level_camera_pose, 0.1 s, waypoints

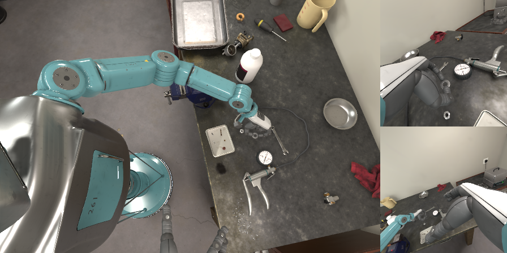R 7 442 -70, 22 61 76, 92 14 -37, 96, tips 15 -12 123, 21 106 124, 4 106 125. L 265 865 194, -4 93 -38, -99 0 11, 10, tips 18 -29 107, 18 -63 108, 6 -45 63. Camera 939, 0 97 26, 100 0 0
R502610233522561576592514463096t500500500i500500500m500500500 L566716299496593462401500511010t500500500i500500500m500500500

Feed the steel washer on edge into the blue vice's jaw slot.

R502603233522561576592514463096 L566709299496593462401500511000t500496498i501507497
